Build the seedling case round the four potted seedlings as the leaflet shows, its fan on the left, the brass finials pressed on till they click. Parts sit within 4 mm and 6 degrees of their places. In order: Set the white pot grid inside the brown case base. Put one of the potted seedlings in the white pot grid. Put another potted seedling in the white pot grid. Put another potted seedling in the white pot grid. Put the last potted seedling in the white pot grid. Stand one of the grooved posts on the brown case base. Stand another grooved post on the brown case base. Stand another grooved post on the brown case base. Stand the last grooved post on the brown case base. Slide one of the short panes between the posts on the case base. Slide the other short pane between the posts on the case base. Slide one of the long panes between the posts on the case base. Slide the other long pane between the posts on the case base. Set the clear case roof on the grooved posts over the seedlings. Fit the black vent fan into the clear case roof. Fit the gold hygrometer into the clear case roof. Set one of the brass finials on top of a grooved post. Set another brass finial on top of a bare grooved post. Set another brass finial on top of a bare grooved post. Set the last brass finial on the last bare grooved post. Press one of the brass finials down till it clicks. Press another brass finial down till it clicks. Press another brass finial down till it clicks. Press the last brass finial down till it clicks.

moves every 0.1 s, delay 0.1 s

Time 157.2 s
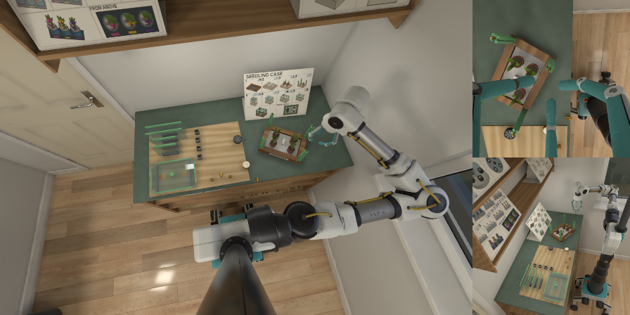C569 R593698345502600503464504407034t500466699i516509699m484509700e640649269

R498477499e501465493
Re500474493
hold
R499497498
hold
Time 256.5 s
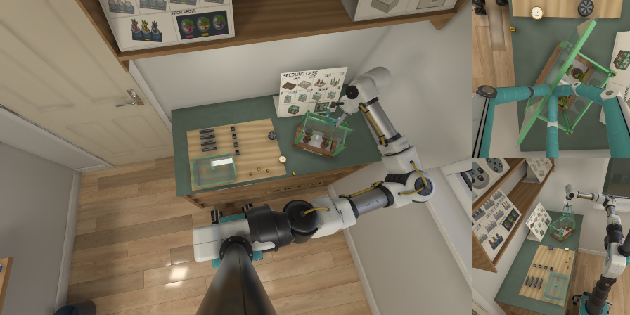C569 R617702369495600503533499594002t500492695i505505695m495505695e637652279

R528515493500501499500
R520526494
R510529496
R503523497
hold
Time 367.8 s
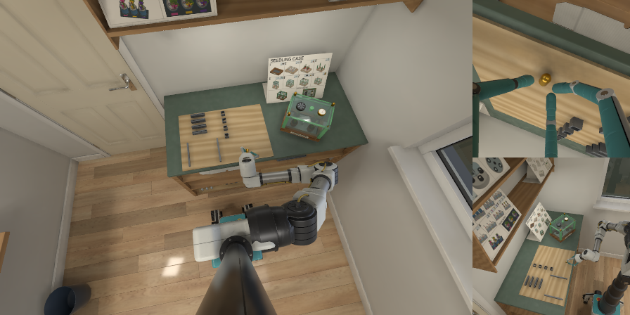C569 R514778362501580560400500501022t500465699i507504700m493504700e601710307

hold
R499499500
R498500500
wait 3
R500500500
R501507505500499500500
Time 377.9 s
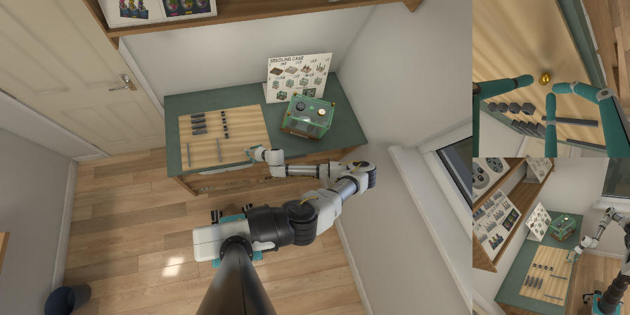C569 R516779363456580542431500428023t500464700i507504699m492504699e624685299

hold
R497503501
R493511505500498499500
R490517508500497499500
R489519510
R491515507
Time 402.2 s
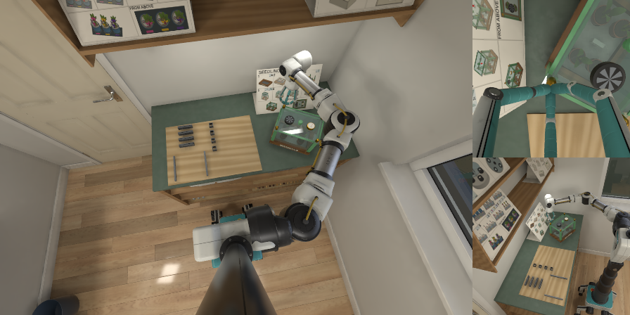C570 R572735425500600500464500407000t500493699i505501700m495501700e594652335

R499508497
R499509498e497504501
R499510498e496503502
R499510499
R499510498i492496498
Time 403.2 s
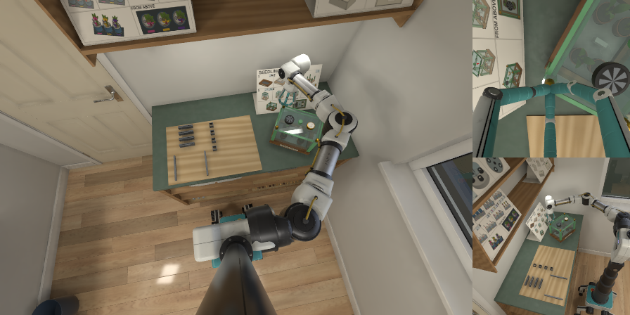C569 R572739426500600501464501407000t500493699i505501699m495501699e594654337

hold
hold
hold
R501500497m513495496
R501487497
R502470494
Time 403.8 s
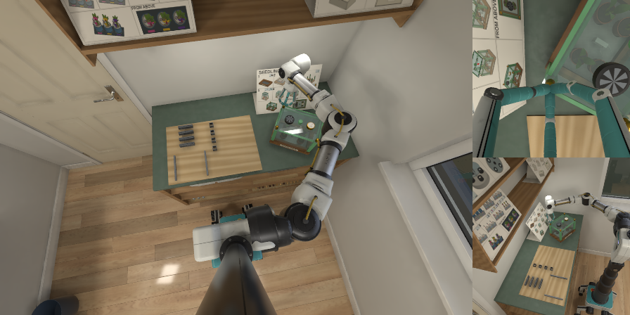C569 R573739427500600500464500407000t500493699i505501700m495501700e594654338

R503456491t500508497i489495495m512495495
R508458487t500509497i487494494m513494495
R516471485t500511496i486493493m514493494
R530485484t500512496i484492493m516492493e521493484
R543492482t500512495i483492492m517491492e525496482
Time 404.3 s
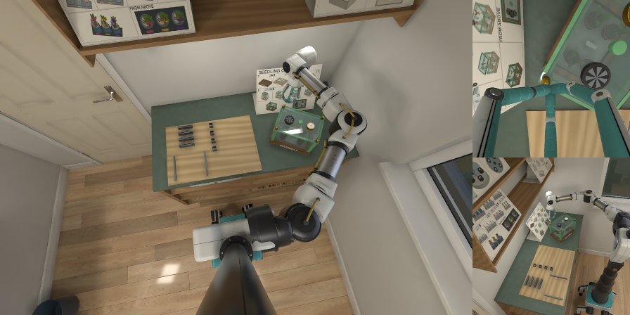C569 R575726422500600500464500407000t500494699i504501700m496501700e600648331

R556495478t500513495i482491491m518490491e530498477
R564496475t500514494i481490490m520490490
R569496473t500506498i491495496m510495496
R569496473t500503499i494497497m506497497
R569496473m506496497
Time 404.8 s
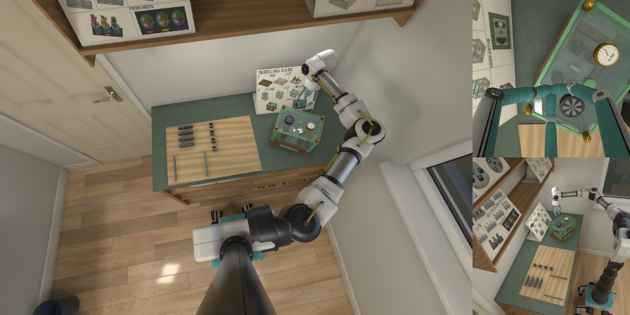C570 R599725413500600500464500407000t500494699i505502700m496502700e613648320

R567496474i493496497
R558497477e516501482
R546499481e512501485
R532507487e506504492
R520516491e503507496
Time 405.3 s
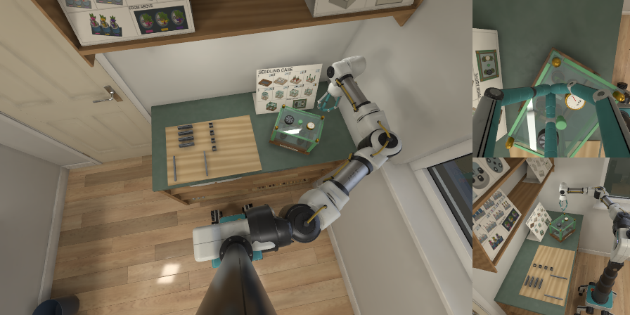C570 R621724405500600500464500407000t500493699i505502700m495502700e620648312

R510527494e499509500
R504529497
R500523498
hold
hold
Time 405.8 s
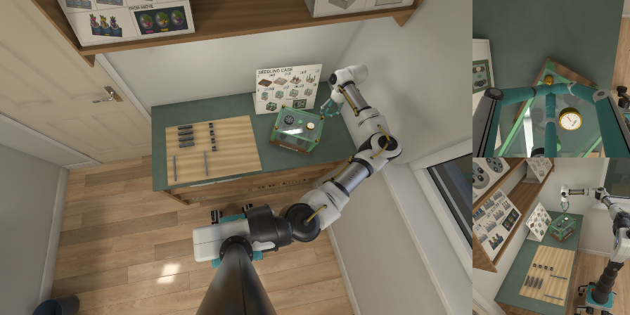C570 R627734403500600499464500407000t500493699i505502700m495502700e621651311

hold
hold
R500502499
R500505500i494496497
R500508500m506496497
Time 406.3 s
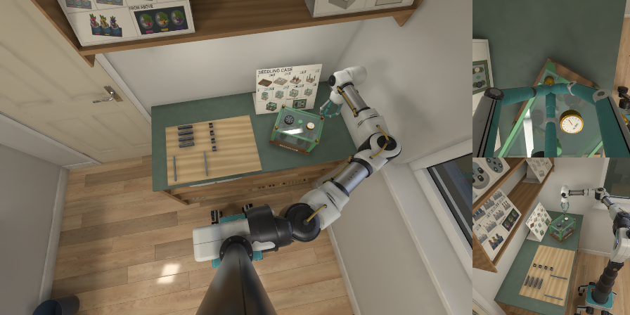C570 R627735404500600500464500407000t500493699i505502700m495502700e621652311

R500510500
R499510499
R499510499
R499510498t500507498i488494496m511494496
R499513498t500508497
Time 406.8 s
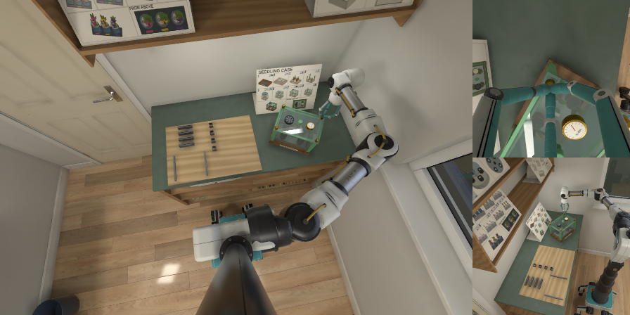C569 R627739405500600500464500407000t500493699i505501699m495501699e620653313

R500513498i487494496
Rm512494496
hold
hold
R500503498t500506498i489496497m509496497
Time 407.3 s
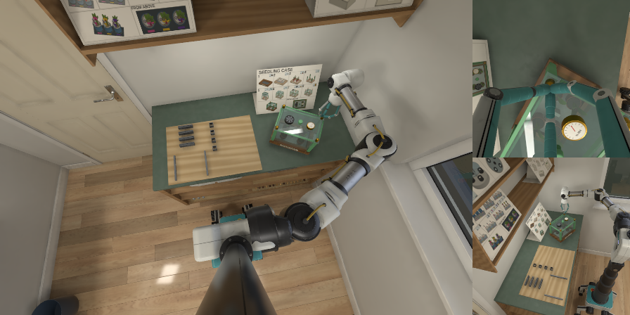C569 R629739406500600501464501407000t500493699i505501699m495501699e621654315

R500493498t500494500i502504500m497504500
R498476497t500480500i517512500m483512500
R495459494t500476500i522515500m478514500
R487447485t500483500
R478447477e514485479
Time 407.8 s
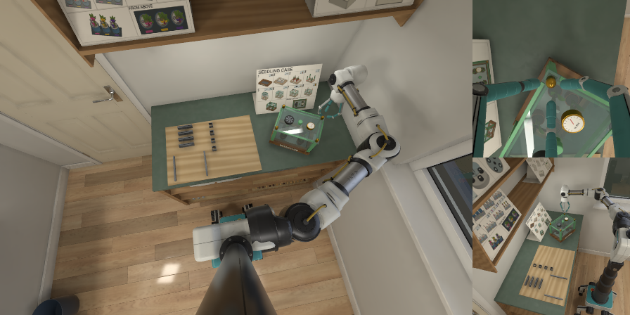C570 R627732403500600500464500407041t500472699i522513699m478513699e620652311

R470456470e516488476
R466467467500500500500i501500500e516492475
R469479469
R474486475
R483492484
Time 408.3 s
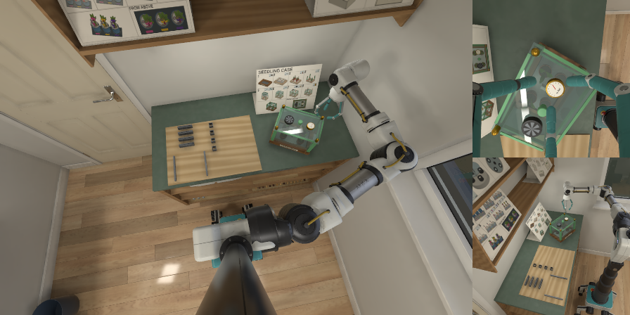C569 R616717393501600501464501407050t500469699i527516699m473515699e627648302

hold
hold
R499498497
hold
hold
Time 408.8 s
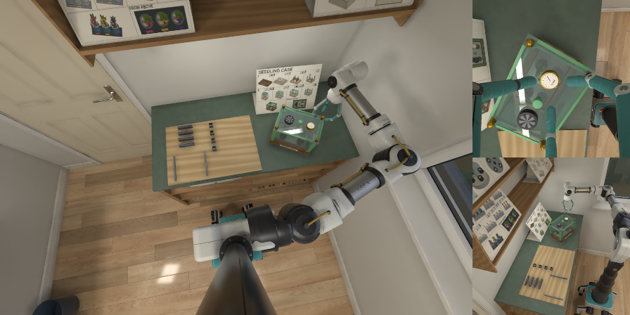C569 R613716390500600500464500407050t500469699i527516699m473515699e629648299

hold
hold
hold
hold
hold
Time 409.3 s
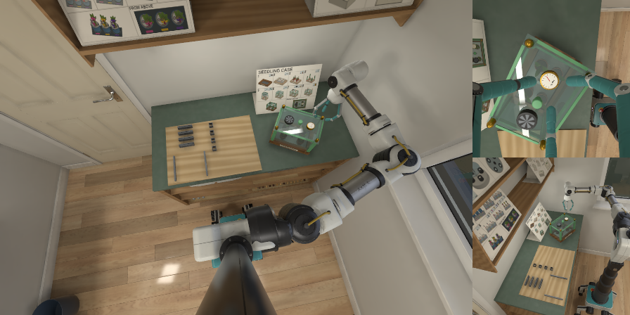C569 R613716390500600500464500407050t500469699i527516699m473515699e629648299

hold
hold
hold
hold
hold
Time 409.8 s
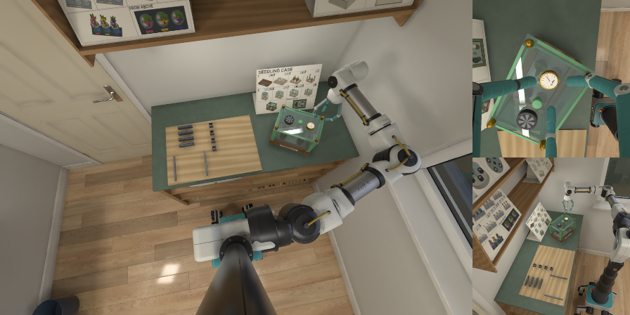C569 R613716390500600500464500407050t500469699i527516699m473515699e629648299

done
